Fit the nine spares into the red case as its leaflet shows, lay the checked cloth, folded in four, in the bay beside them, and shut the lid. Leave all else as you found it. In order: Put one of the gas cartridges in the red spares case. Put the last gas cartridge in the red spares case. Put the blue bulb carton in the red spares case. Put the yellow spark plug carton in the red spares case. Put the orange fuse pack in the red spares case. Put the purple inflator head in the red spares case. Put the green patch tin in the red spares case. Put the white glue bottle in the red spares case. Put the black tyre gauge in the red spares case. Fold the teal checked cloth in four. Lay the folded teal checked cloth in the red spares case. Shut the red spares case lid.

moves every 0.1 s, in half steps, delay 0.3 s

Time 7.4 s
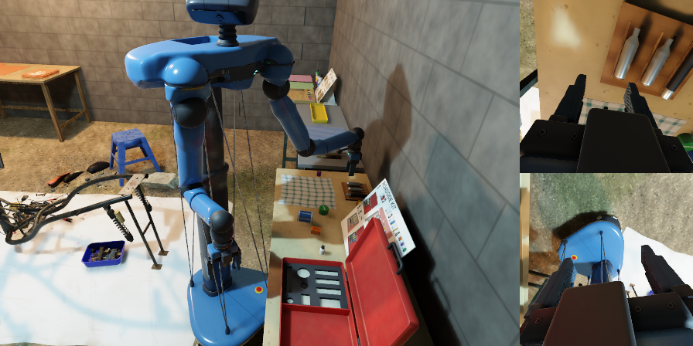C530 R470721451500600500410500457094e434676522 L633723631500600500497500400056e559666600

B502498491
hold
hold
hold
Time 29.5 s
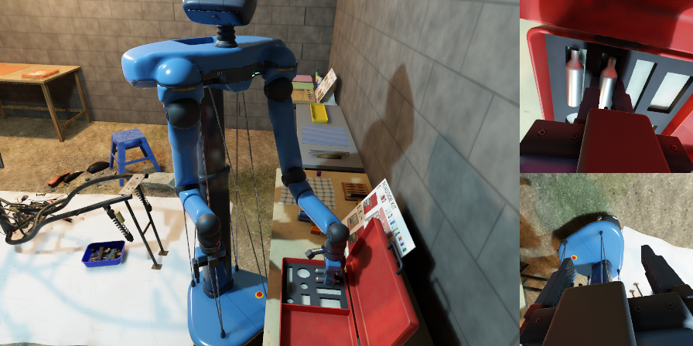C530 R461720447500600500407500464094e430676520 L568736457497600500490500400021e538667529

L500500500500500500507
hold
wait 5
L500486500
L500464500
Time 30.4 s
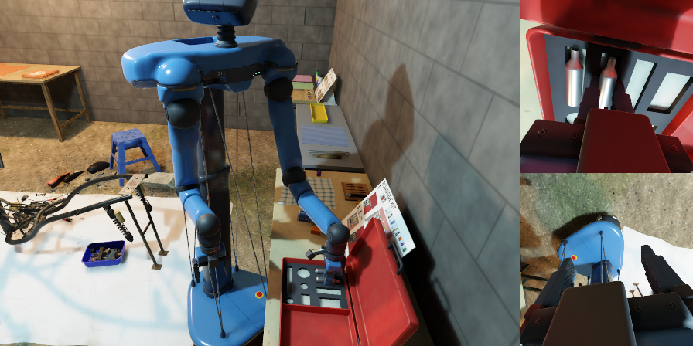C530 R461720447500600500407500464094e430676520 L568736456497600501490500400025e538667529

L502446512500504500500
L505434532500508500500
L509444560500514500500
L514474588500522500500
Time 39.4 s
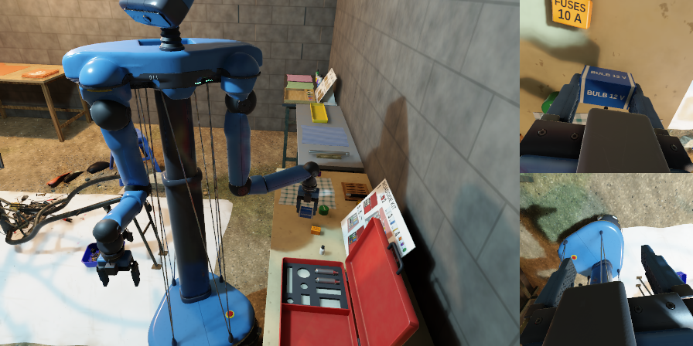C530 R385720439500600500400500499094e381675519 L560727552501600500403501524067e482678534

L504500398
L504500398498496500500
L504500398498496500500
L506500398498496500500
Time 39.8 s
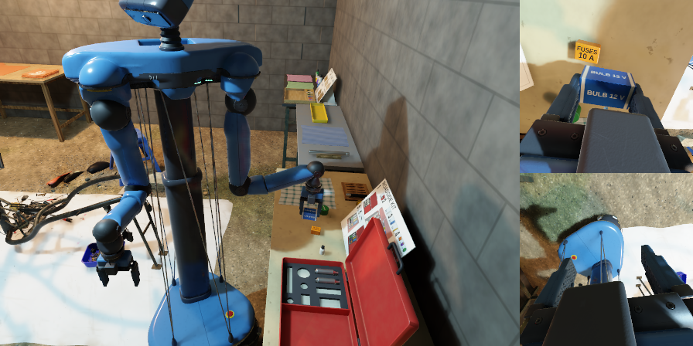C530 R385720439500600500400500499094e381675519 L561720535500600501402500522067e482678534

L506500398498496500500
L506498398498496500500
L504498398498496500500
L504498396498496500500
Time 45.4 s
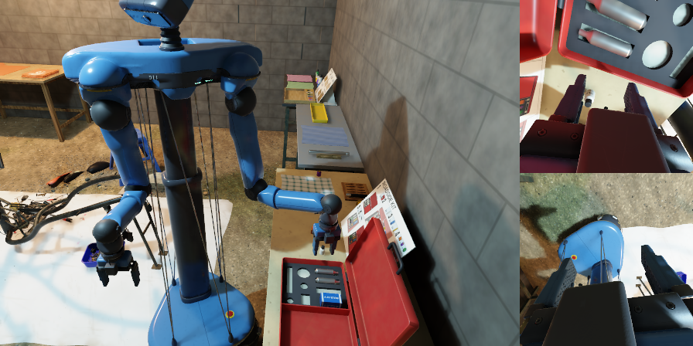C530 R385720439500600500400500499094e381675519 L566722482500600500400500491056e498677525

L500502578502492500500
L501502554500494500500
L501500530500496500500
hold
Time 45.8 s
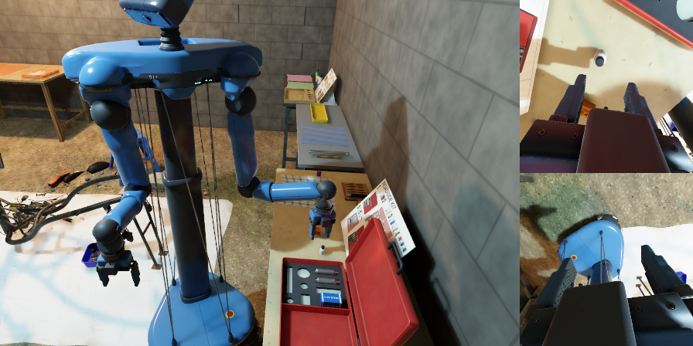C530 R385720439500600500400500499094e381675519 L566722504500600500402500482056e491678531

hold
hold
B500503505
B501510518
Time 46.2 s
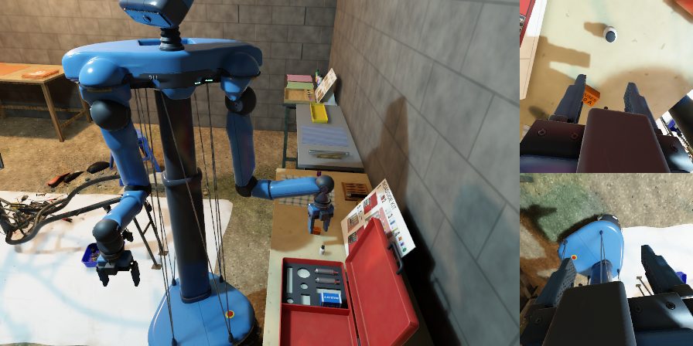C530 R385720439500600500400500499094e381675519 L566722511500600500402500479056e489678532

L502502504 B502520534
B502530548
B502536558
B502539564
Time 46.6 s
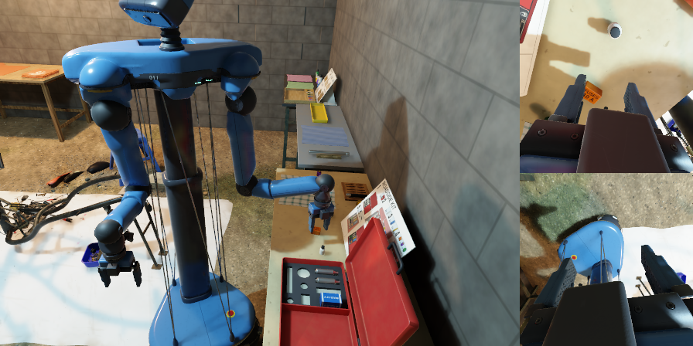C530 R388721438501600500400501497094e383675519 L567722515500600500403501477056e491678534

B502539564
B502536559
B502529549
B502520536
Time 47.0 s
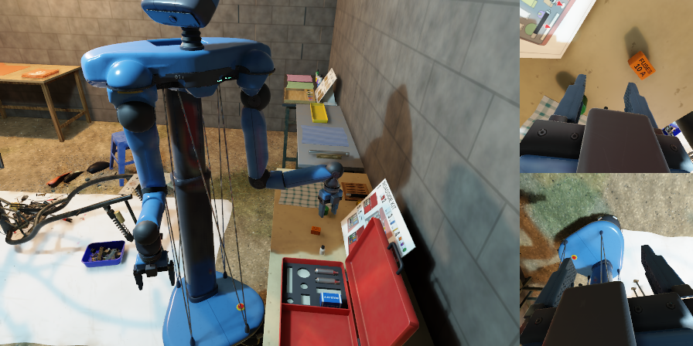C530 R421720438500600500402500480094e401675517 L584722544500600500408500460056e504678550

B501510519
hold
hold
hold
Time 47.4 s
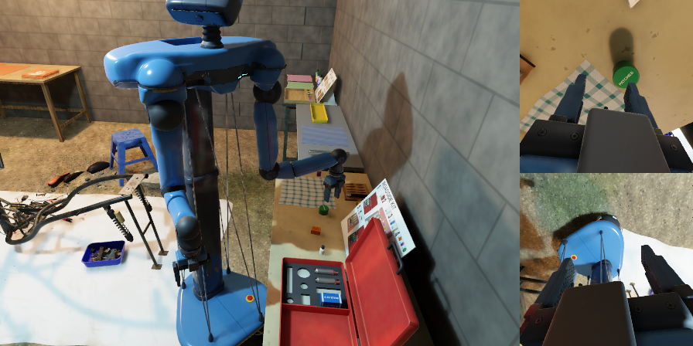C530 R449720444500600499406500465094e417676517 L594723574500600500416500446056e514678567

hold
hold
hold
hold
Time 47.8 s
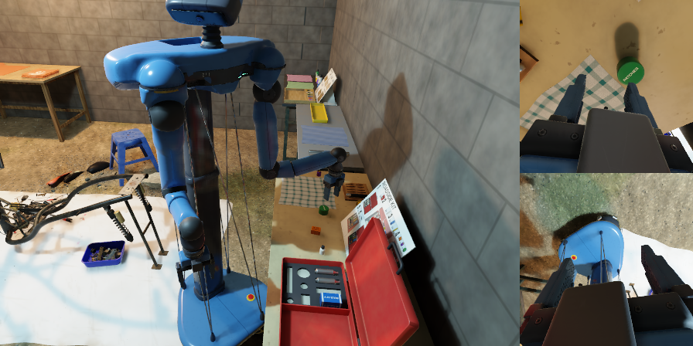C530 R449721443500600500407500464094e417676517 L593722574500600500416500446056e514678567

hold
hold
L518498502
L542498503
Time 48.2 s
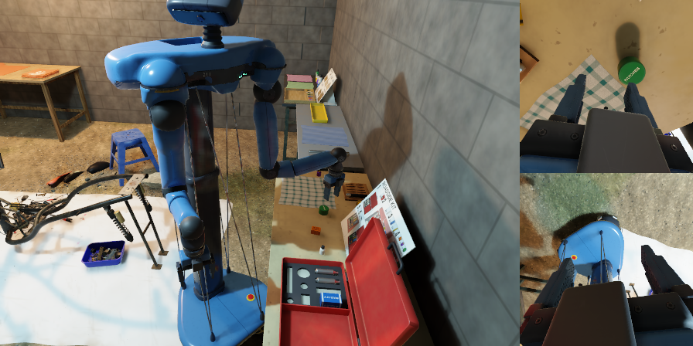C530 R449720443500600500407500464094e417676517 L593722574500600500416500446056e514678567

L568500507
L586500508
L594498506
L594496506
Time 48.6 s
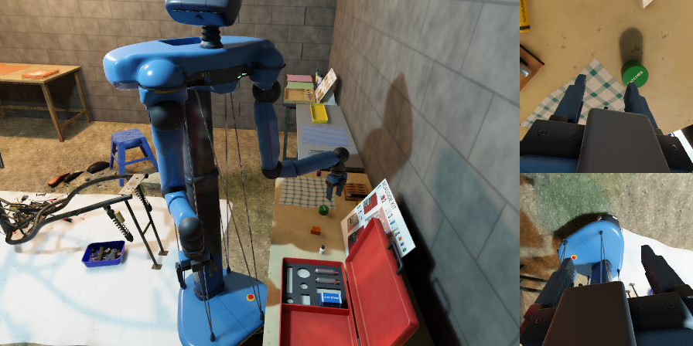C530 R448720443500600500407500464094e417676517 L597722574500600500416500446056e519678567

L592494506
L590496506
L584498506
L572504505
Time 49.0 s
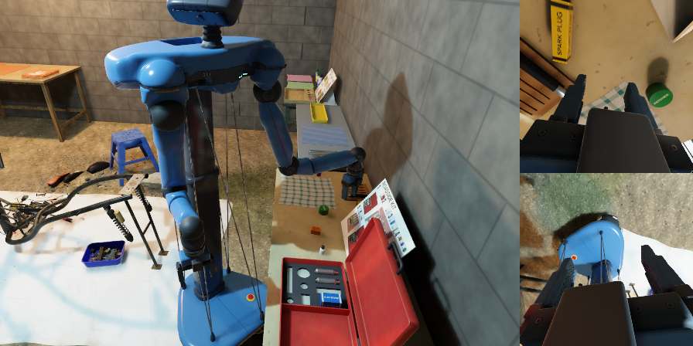C530 R449720443500600500407500464094e417676517 L618722575499600500416499446056e538673569

L542514503500502498500
L512522502
L498516502
hold
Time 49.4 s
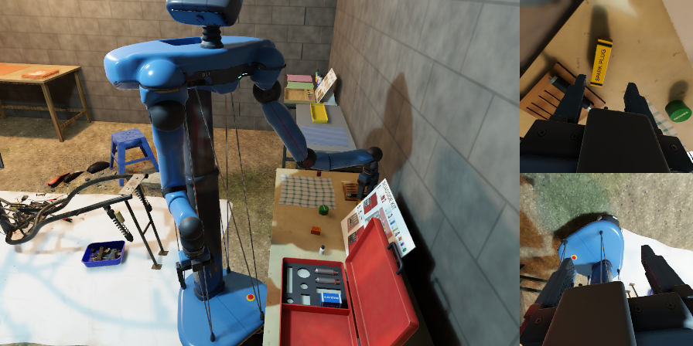C530 R449720443500600500407500464094e417676517 L636722576499600500416499446056e556664570

hold
hold
L498518502500502500488
L498538502
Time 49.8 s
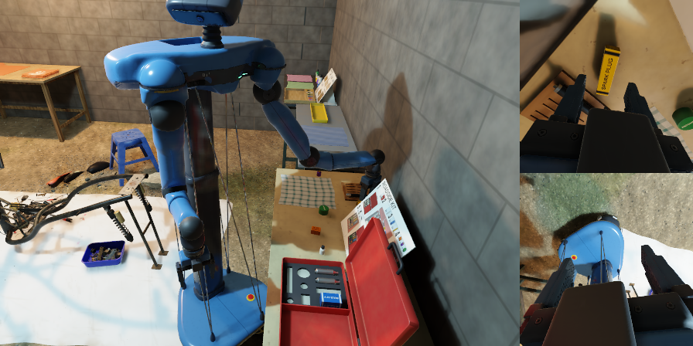C530 R449720443500600500407500464094e417676517 L638725576500600500415500447056e558663571

L498544502500502500500
L500542502500502500500
L500536502
L498528502
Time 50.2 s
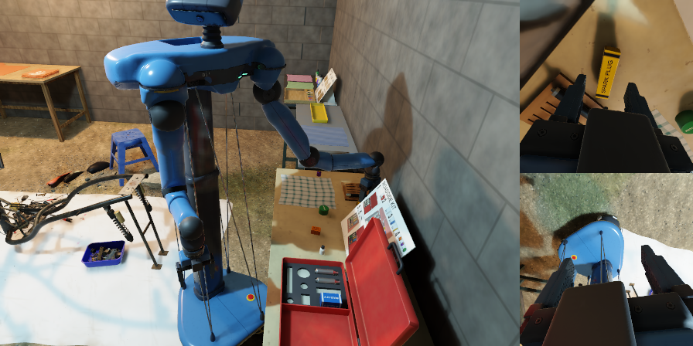C530 R449720443500600500407500464094e417676517 L638729576500600500415500448056e558663571

L496514502
hold
hold
L498500500500502500471
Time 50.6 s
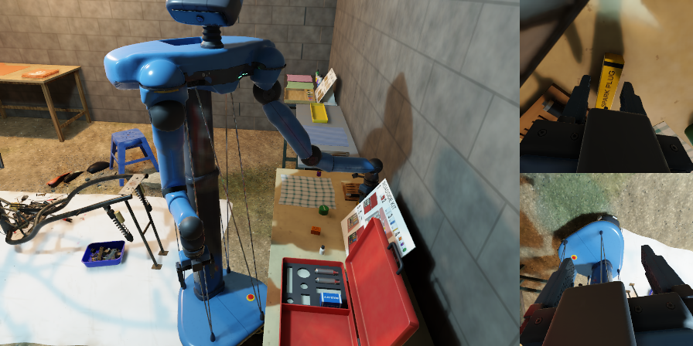C530 R449720443500600500407500464094e417676517 L638738577499600500414500448044e560662571

L498500500
hold
hold
hold
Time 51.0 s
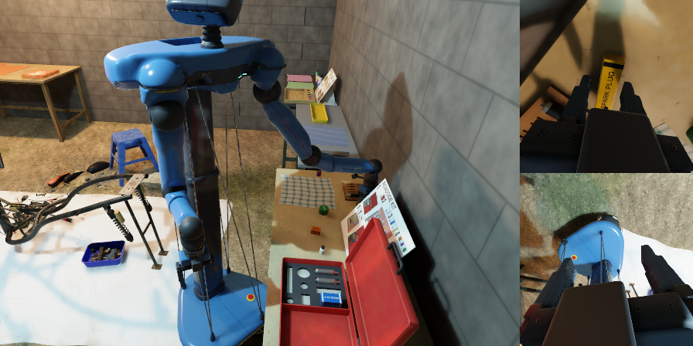C530 R449720443500600500407500464094e417676517 L638738577500600500414500449044e560662571

hold
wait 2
L498474502500498500490
L496448500
L480430494500498500500
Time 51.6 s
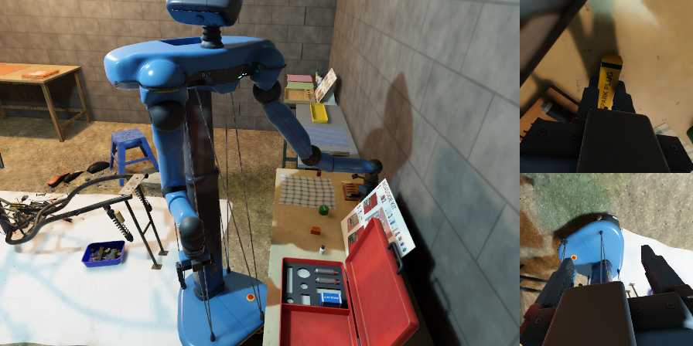C530 R449720443500600500407500464094e417676517 L638738577500600500414500449023e560662571

L458424487500496500500
L430450477498490500500
L405482468498486502500
L395498464500486502500
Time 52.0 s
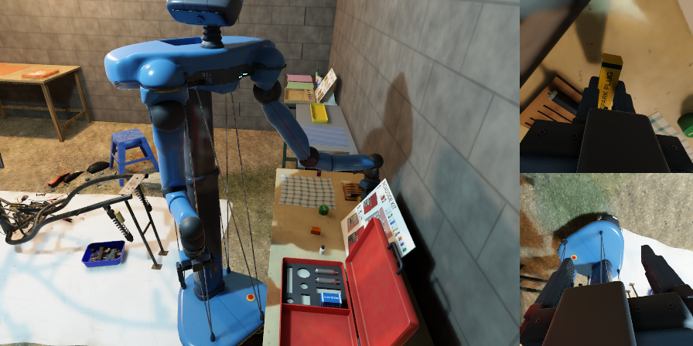C530 R449720443500600500407500464094e417676517 L637728576500600500414500448023e556664570

L393500462500486500500
L395500460500484502500
L399500456500484502500
L405502446498482500500
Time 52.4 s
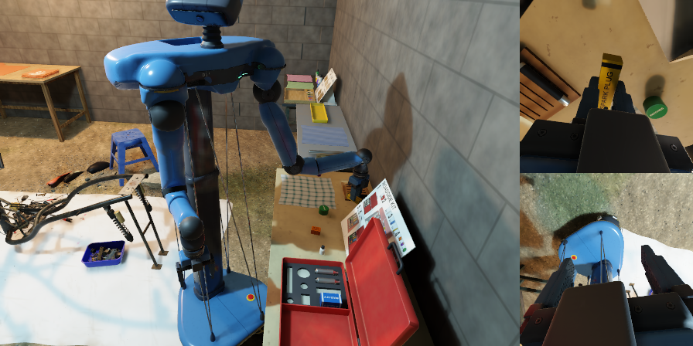C530 R449720443500600500407500464094e417676517 L619721569500600500419500441023e538673567

L411502436498482500500
L420500426500482502500
L432500415498480502500
L446500407498480500500
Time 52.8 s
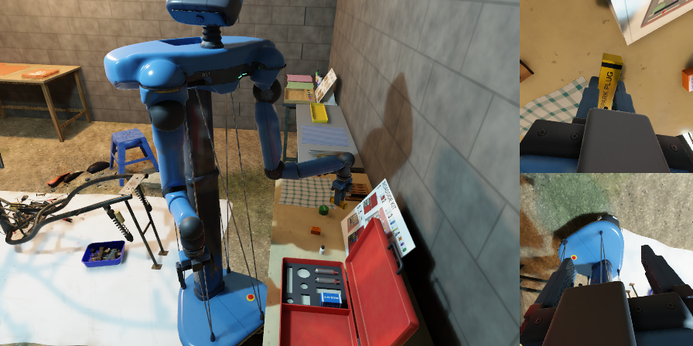C530 R449720443500600500407500464094e417676517 L597721559501600500428501431023e517678566

L458500401498480500500
L470500395498480502500
L478500390498480502500
L482500390498482500500
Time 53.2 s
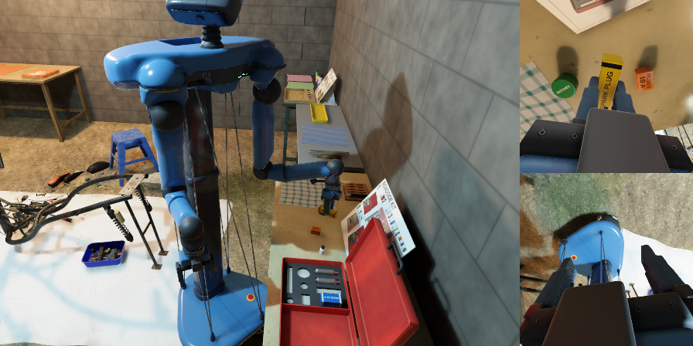C530 R449720443500600500407500464094e417676517 L582721541501600501438501421023e507678567

L484498390498482500500
L486498390498480500500
L486498390498480500500
L484498390498482500500
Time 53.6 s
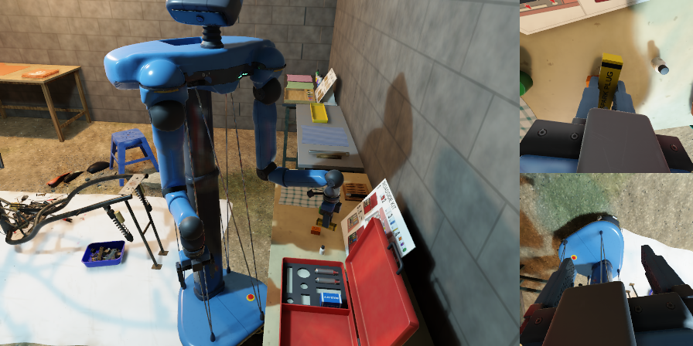C530 R449720443500600500407500464094e417676517 L576721517500600501450501413023e512678563

L484498390498482500500
L486498390498482500500
L486498390498482500500
L484498390498482500500
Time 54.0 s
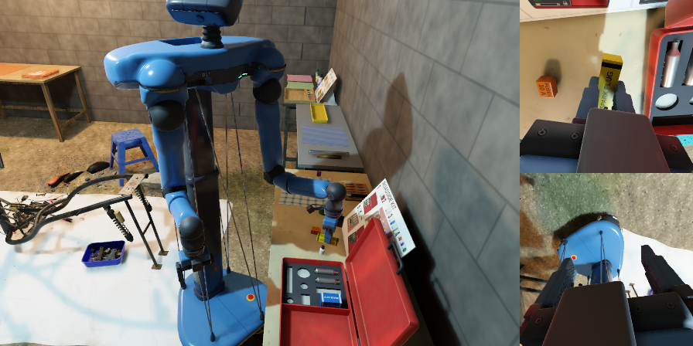C530 R449720443500600500407500464094e417676517 L573721493500600501463501407023e520677553

L484496392500480500500
L486496392498480500500
L486502398498484500500
L488526426498488500500
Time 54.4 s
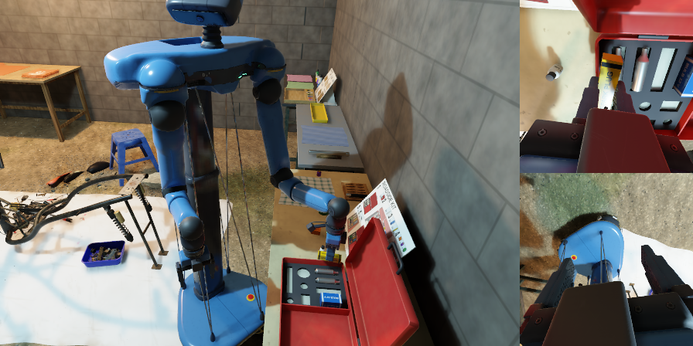C530 R449720443500600500407500464094e417676517 L570721469500600500477500403023e526672537

L493548456498492500500
L496550482
L498538498
L498520504
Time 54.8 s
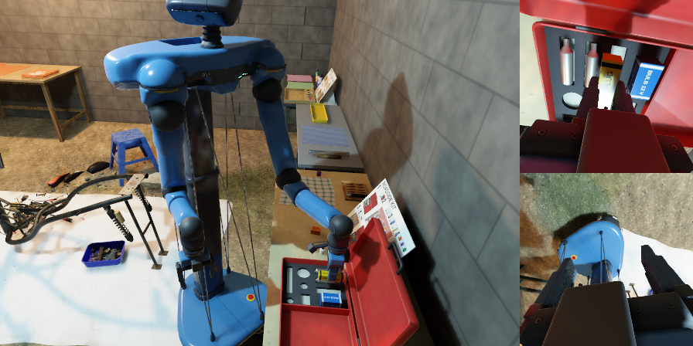C530 R449720443500600500407500464094e417676517 L567723448500600501489501401023e531663520

hold
hold
hold
hold
